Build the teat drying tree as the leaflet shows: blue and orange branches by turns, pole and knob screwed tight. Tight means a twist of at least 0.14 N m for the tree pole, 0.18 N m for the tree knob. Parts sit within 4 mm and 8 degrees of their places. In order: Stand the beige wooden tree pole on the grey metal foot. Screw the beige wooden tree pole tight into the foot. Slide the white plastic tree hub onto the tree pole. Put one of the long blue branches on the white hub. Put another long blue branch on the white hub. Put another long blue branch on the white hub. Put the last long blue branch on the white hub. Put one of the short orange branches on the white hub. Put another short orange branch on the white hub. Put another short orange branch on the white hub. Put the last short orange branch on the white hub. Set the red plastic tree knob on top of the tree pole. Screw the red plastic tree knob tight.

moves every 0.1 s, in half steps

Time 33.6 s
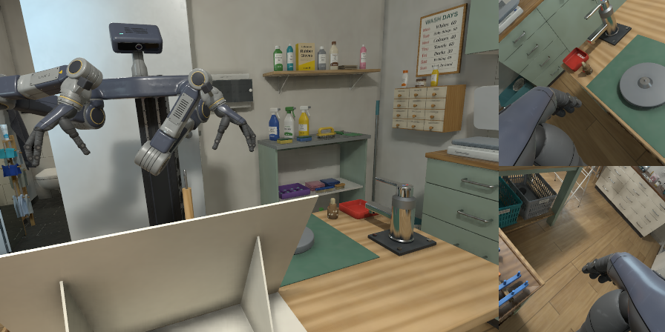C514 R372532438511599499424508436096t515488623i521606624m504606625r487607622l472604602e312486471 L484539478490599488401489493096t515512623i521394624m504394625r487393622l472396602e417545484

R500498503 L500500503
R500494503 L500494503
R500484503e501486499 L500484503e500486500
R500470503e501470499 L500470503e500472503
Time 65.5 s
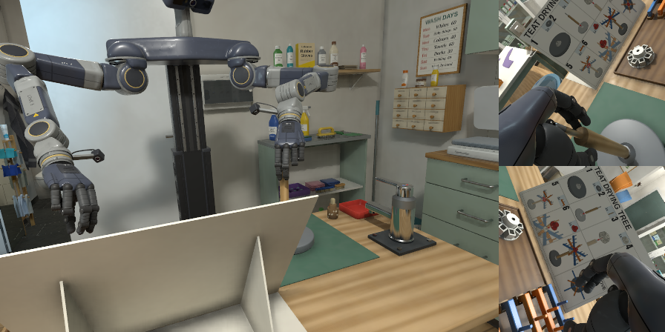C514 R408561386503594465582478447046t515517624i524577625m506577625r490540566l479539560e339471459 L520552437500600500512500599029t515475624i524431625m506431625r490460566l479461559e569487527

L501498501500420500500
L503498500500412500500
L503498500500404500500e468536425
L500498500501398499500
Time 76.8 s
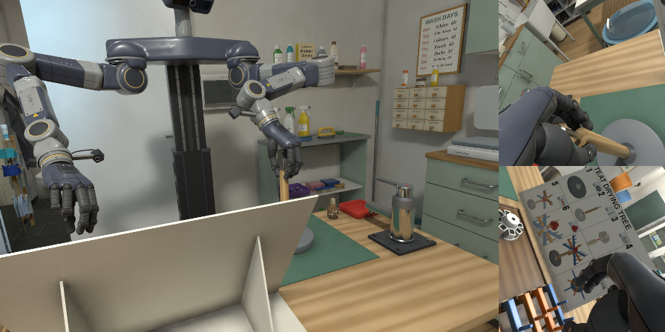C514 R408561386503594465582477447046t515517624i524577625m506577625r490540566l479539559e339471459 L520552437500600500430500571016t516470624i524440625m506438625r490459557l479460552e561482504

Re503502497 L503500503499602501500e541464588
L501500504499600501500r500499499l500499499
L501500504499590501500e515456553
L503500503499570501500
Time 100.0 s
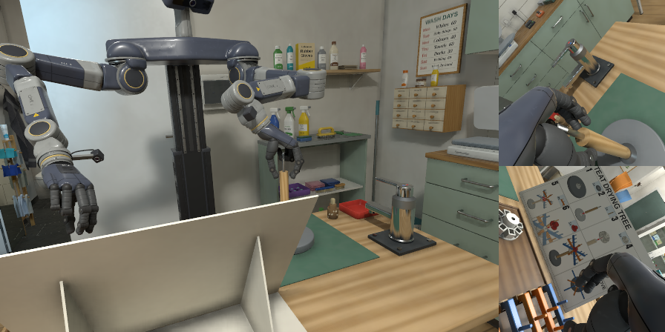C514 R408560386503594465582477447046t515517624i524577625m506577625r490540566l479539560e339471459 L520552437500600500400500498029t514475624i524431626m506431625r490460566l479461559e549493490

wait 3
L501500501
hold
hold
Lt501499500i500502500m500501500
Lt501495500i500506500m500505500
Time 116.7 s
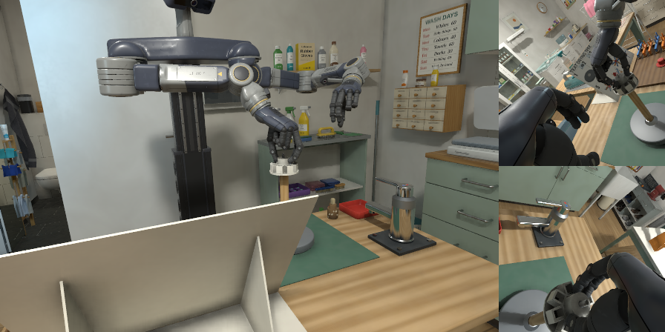C514 R520541438499600500589500454028t515524625i524566626m507569625r490543556l478542551e419485434 L567522470483594470547535581040t515481625i524426625m506426625r490460566l479461559e562488577

Rt500497500i500503500m500503500
hold
Ri500503500m500501500r500499501l500499501
Rr500499502l501498503
R496498501r500498506l501498505
R496488501r500499504
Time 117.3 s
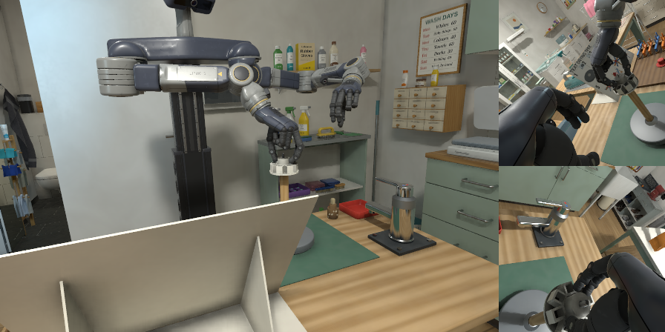C514 R520541438499600500589501454033t515522625i524570626m507571625r490541559l479540554e419485434 L567522470483594470547535581040t515481625i524426625m506426625r490460566l479461559e562488577

R494474500499502499500
R487456496494506494500r500500502l500500502
R476446487492512491500i500501500
R449462468490516487500r500500502l500500502e445480487 L496498501
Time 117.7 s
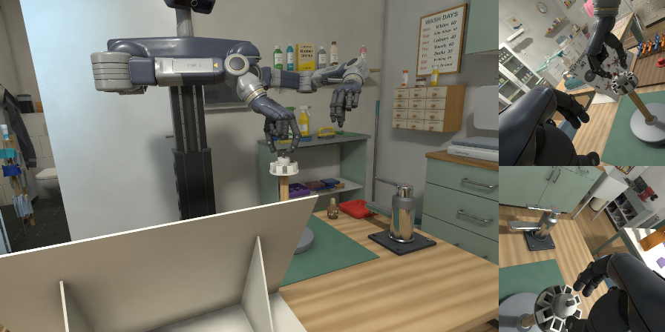C514 R518533436503600496586496450033t515522625i524570626m507571625r490541562l478539557e416481433 L567522470483594470547535581040t515481625i524426625m506426625r490460566l479461559e562488577

R420486450487518484500r500500502l500500502e414494483
R409500441487518484500r500500502e403510489 Le501504496
R409504441489518486500r500500502l501500502e404518496 Le501502496
R409504441489518486500r500500502e404520504
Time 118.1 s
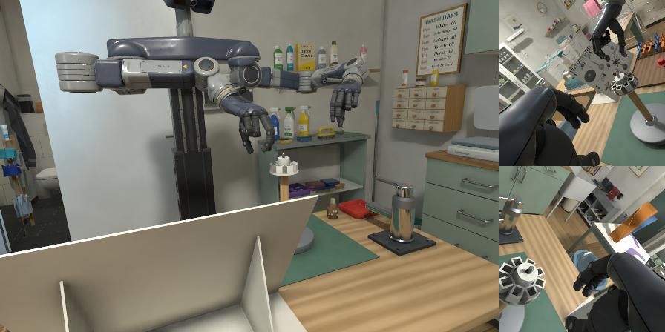C514 R500531424513598486577481439033t515522625i524571626m507571625r490541565l478539559e395482431 L567522470483594470547535581040t515481625i524426625m506426625r490460566l479461559e562488576

R412504441489518486500t500501500e405524512
R413508442489518489500e411524517
R413514442490518490500e416526523
R413522442494518494500e423530527
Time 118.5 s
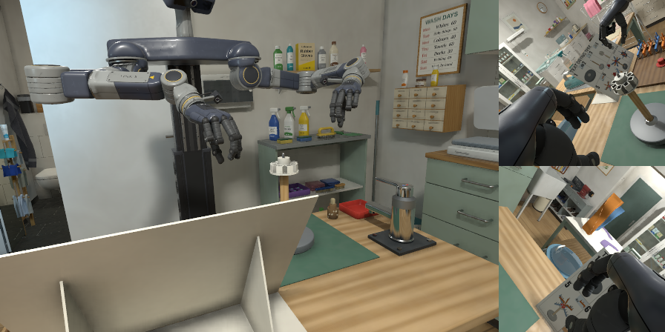C514 R482533410520595476566469432033t515523625i524571626m507571625r490541566l479539560e375487435 L567522470483594470547535581040t515481625i524426625m506426625r490460566l479461559e562488576

R417534444499518499500e439522526
R423546444503516503500
R426554447506516509500
R427556448508514511500e474504514
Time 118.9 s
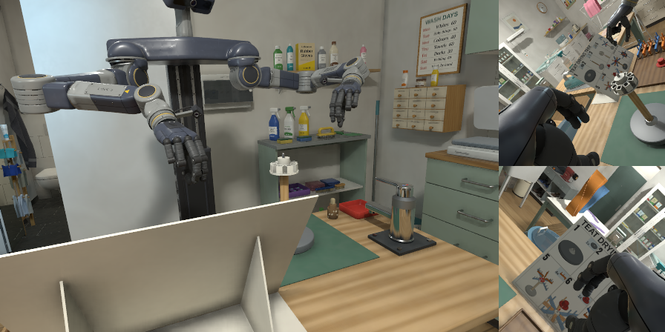C514 R465543398515596475557471423033t515523625i524571626m507571625r490541566l479539560e363492440 L567522470483594470547535581040t515481625i524426625m506426625r490460566l479461559e562488576

R428556450510514510500e480500511
R427554448507516510500e484504510
R428556450507516510500e490506507
R427556448508514509500e491504506
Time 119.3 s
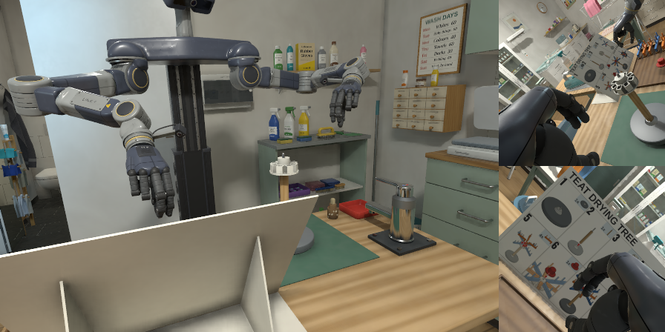C514 R449555386505598480550480416033t515523625i524571626m507571625r490541566l479539560e359492442 L567522470483594470547535581040t515481625i524426625m506426625r490460566l479461559e562488576

R427556448508514509500e497504503
R427556448507516510500e503506500
R428556450507516510500e510510496
R431558452508514509500e510510496
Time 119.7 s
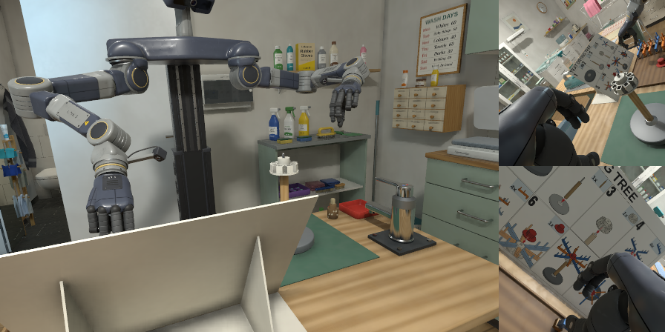C514 R433568375496599487541489409033t515523625i524571626m507571625r490541566l479539560e359494443 L567522470483594470547535581040t515481625i524426625m506426625r490460566l479461559e562488576

R436558454507512507500
R448560464504508507500
R462560475501504504500
R475548486
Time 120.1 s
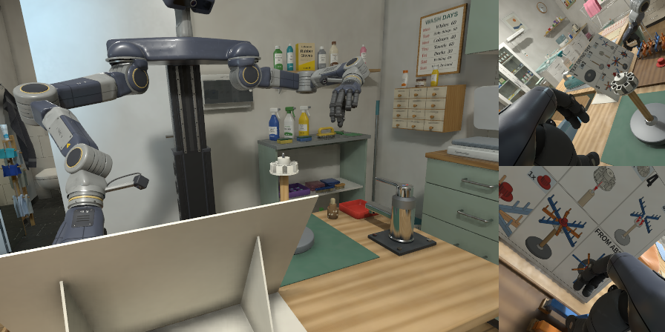C514 R421582366491599491536495407033t515523625i524571626m507571625r490541566l479539560e362499442 L567522470483594470547535581040t515481625i524426625m506426625r490460566l479461559e562488576

R486532494
R496514499
R499504501
Re504494496
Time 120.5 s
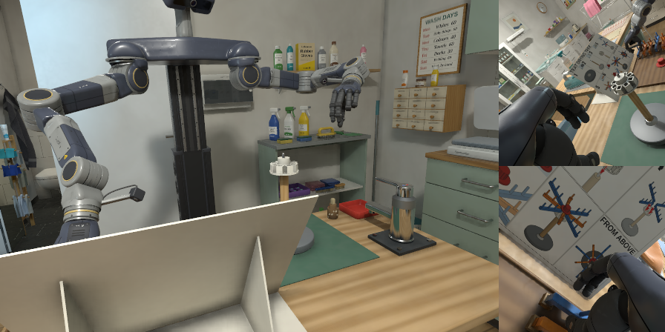C514 R420586365490599491536495407033t515523625i524571626m507571625r490541566l479539560e363502443 L567522470483594470547535581040t515481625i524426625m506426625r490460566l479461559e562488576

R499498501500502500500
hold
hold
R499500501t500505500i500495500m500497501
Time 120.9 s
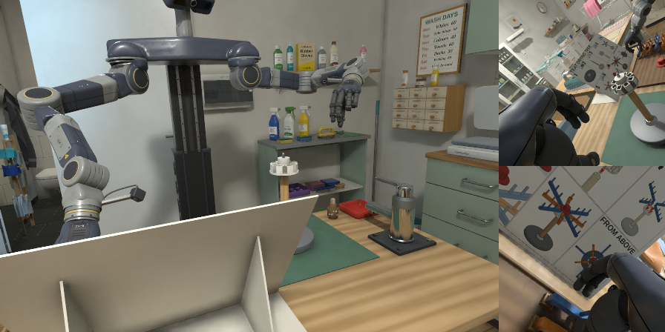C514 R420586365490599491535495406032t515523625i524571626m507570625r490541566l479539560e363501442 L567522470483594470547535581040t515481625i524426625m506426625r490460566l479461559e562488576

R499502501t500506500i500494500m500496501
R499504501i500494500m500495500
R499504501t500505500i499495500m500494500
R497506503t500504499i499497499m500497499l500500499
